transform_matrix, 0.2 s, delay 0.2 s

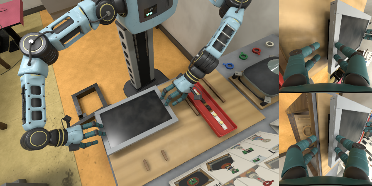R 368 -519 825, 12 64 -76, 13 75 65, 47, tips 19 -30 131, 19 33 131, -19 33 131, -19 -30 131. L 428 -179 826, -11 -64 -76, -14 -75 65, 36, tips 19 31 130, 19 -22 130, -19 -22 130, -19 31 131. Base. Camera 655 -426 1423, -49 23 -84, 57 82 -10
right matrix: -0.984 0.130 0.120 0.368 0.177 0.746 0.642 -0.519 -0.006 0.653 -0.757 0.825; gripper: 0.047; thumb: 0.019 -0.030 0.131; index: 0.019 0.033 0.131; middle: -0.019 0.033 0.131; ring: -0.019 -0.030 0.131
left matrix: 0.984 -0.138 -0.112 0.428 -0.178 -0.746 -0.642 -0.179 0.005 0.651 -0.759 0.826; gripper: 0.036; thumb: 0.019 0.031 0.130; index: 0.019 -0.022 0.130; middle: -0.019 -0.022 0.130; ring: -0.019 0.031 0.131
base: 0.000 0.000 0.000

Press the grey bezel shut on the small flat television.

right matrix: -0.985 0.131 0.113 0.368 0.174 0.754 0.634 -0.524 -0.002 0.644 -0.765 0.852; gripper: 0.071; thumb: 0.019 -0.043 0.131; index: 0.019 0.045 0.131; middle: -0.019 0.045 0.131; ring: -0.019 -0.043 0.131
left matrix: 0.984 -0.140 -0.113 0.429 -0.180 -0.755 -0.631 -0.175 0.003 0.641 -0.768 0.853; gripper: 0.041; thumb: 0.019 0.034 0.131; index: 0.019 -0.025 0.130; middle: -0.019 -0.025 0.130; ring: -0.019 0.034 0.131
